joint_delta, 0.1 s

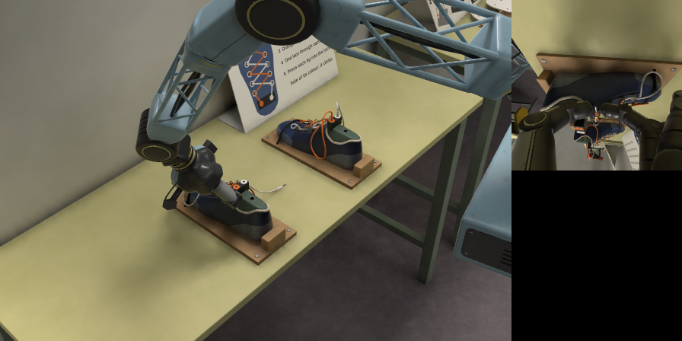R joints -30 66 -21 88 -6 47 35, 712 60 99, -17 -48 -86, 97 -23 -6, 12, tips 0 -19 158, 30 124 157, 0 16 160, -30 122 159. Torso joints 694. Base. Camera 60 969 1087, 41 -66 -63, -86 -52 -2

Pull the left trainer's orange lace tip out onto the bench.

R500500500501500500500491t500505500i500500500m500495500r500503497
